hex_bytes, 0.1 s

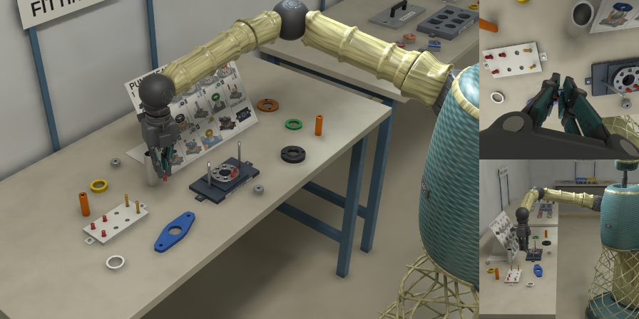R -207 971 1316, -1 100 0, 91 1 42, 10. Base. Camera 1112, 0 58 81, 100 0 0

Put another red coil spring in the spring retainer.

80491D7A87F67F86C8EDD800800800
